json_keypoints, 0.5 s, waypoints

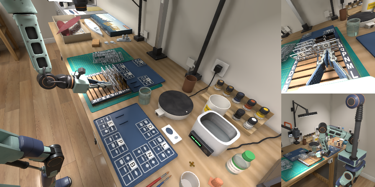R 512 164 838, 89 3 -45, 1 -100 -5, 2. Base. Camera 335 -426 1338, 42 60 -68, 85 -52 6
{"arm": {"points": [404.8, 159.9, 891.9, 511.6, 175.0, 838.1, 511.9, 152.5, 837.0]}, "base": [0.0, 0.0, 0.000]}

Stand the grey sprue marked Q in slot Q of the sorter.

{"arm": {"points": [404.8, 165.4, 882.9, 511.6, 176.8, 828.4, 511.8, 156.8, 828.3]}}
